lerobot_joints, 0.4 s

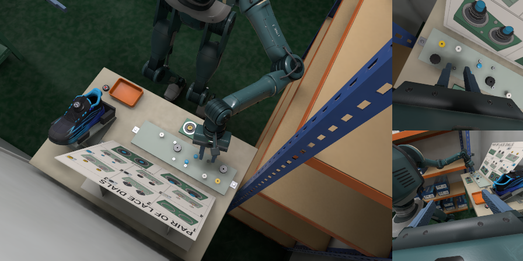R joints 2 48 25 121 -50 87 -50, 324 -237 247, 6 97 -22, 100 -6 2, 110. L joints 42 57 -36 98 -128 85 40, 535 392 63, 39 11 -91, 27 -96 0, 30. Torso joints 386. Base. Camera 778 473 1015, -30 -16 -94, -50 87 1
{"right_j1.pos": 1.5, "right_j2.pos": 48.0, "right_j3.pos": 25.0, "right_j4.pos": 120.9, "right_j5.pos": -49.9, "right_j6.pos": 87.5, "right_j7.pos": -49.9, "right_grip.pos": 100, "left_j1.pos": 42.4, "left_j2.pos": 57.0, "left_j3.pos": -35.9, "left_j4.pos": 97.8, "left_j5.pos": -128.3, "left_j6.pos": 85.5, "left_j7.pos": 40.4, "left_grip.pos": 27, "t1.pos": 385.9, "forward.pos": 0.0, "left.pos": 0.0, "turn_left.pos": 0.0}

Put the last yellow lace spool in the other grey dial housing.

{"right_j1.pos": 1.5, "right_j2.pos": 48.0, "right_j3.pos": 25.0, "right_j4.pos": 120.9, "right_j5.pos": -49.8, "right_j6.pos": 87.5, "right_j7.pos": -49.9, "right_grip.pos": 100, "left_j1.pos": 47.7, "left_j2.pos": 53.4, "left_j3.pos": -36.4, "left_j4.pos": 81.0, "left_j5.pos": -131.7, "left_j6.pos": 81.7, "left_j7.pos": 36.2, "left_grip.pos": 27, "t1.pos": 385.9, "forward.pos": 0.0, "left.pos": 0.2, "turn_left.pos": 0.0}
